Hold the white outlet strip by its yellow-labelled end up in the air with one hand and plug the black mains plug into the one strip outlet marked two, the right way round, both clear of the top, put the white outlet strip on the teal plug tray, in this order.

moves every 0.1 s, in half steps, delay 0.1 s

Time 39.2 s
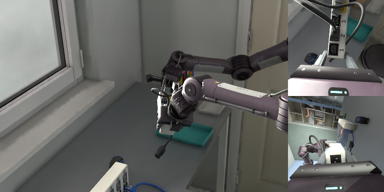C527 R511678580476516404478595522045e601674656 L514686555479578559598521506058e591625469

L500504520
L503500514
L504500507
L503498503
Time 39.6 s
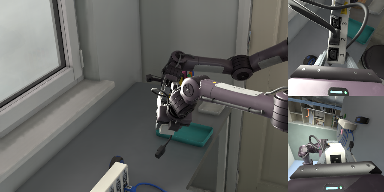C527 R511678580476516404478595522045e601674656 L513687558479578559598521506058e588624470

hold
L501498501500500500460
L504498501500500500460
L504498501500500500460
L503496500500500500460
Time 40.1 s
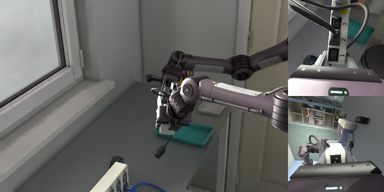C527 R511678580476516404478595522045e601674656 L513687558480578559598521506055e588624471

L503498500500500500490
L503498500500500500490
L504498501500500500490
R506496503499498501500
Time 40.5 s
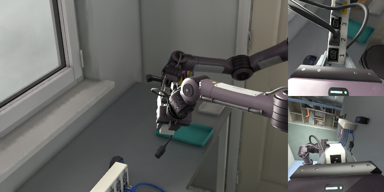C527 R511678580475516404478595522045e601674656 L513687558480578559598521506050e588624471

hold
hold
R504496501
hold
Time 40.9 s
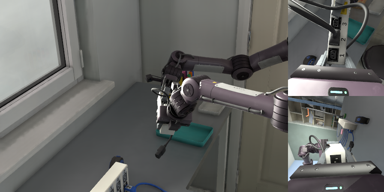C527 R511678580476516404478595522045e601674656 L513687558479578559598521507050e588624470

hold
hold
R506496503500500500519
hold
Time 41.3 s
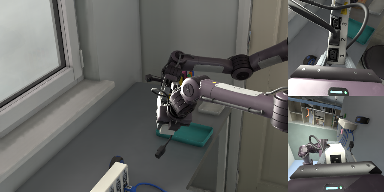C527 R511678580476516404478595522045e601674655 L513687558479578559598521507050e588624470

R504498501 L503498500
hold
hold
hold
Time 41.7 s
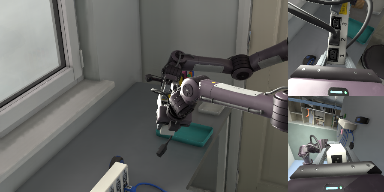C527 R511678581476516404478595522064e601674656 L513688558480579559598520506050e588624471

hold
hold
R506498503
R506496509
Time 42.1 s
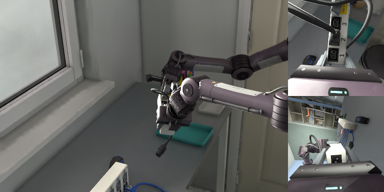C527 R511678580476516404478595521064e601674656 L513687558480578559598520506050e588624471

R508494520
R514490540e507492530
R516488557e514490545 L504496504
R511482574499506501500e516492554 L506496509501496501500
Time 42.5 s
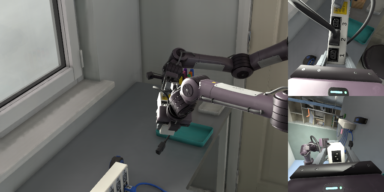C527 R512676587476516404478595522064e602674659 L513687558480578559598520506050e588624471

R501476583499512501500e521494550 L510496516503492500500
R485470585500520500500 L520496528504486499500
R469464580500526500500 L528496546504480499500
R457460579500532500500 L535496558504474496500
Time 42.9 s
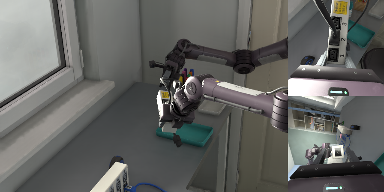C527 R510671604465516408481595524064e608674670 L516688563475578558597520515050e588624470

R448458579500536500500 L540496570506470494500
R447458580500538500500 L543498573507468496500e474482528
R450458577499538501500 L544496574507468496500
R454460573499536501500 L544496574507466496500
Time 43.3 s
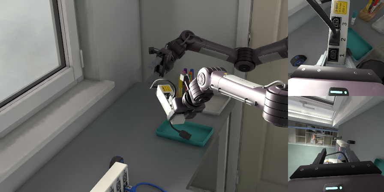C527 R498662622441516421488595528064e610673675 L524688578465577553591515538050e584622474

R460466565500532500500 L546498573506466497500
R467474549500524500500 L544496574506468497500
R480482534500516500500e492498491 L545498571507468496500e454466590
R491490517500510500500e492502489 L545498571507466496500
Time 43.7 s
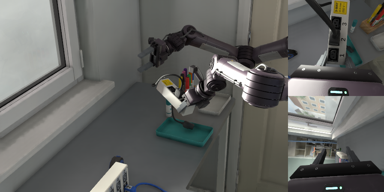C527 R489656635426516435494595530064e611672677 L534688594455577545579511561050e574616488

L545496571507466496500
L545496571506466497500
L545498571507466499500
L545498571507468499500
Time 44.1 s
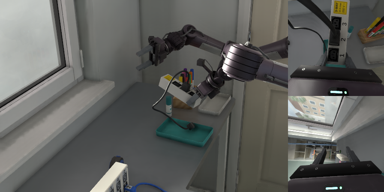C527 R488655636424516437495595530064e610673676 L543688610447577535560506579050e566609514

L543502567506468497500e509486629
L539512557506468497500e520488620
L531526546506472500500e521504608
L521544533504474504500
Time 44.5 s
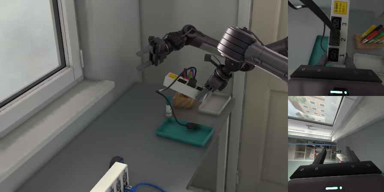C527 R489655636424516437495595530064e610673676 L551691624441577524539501592050e568606543

L514558520504478507500
L508564509503482506500
L504560499501486504500
L500548483499494499500
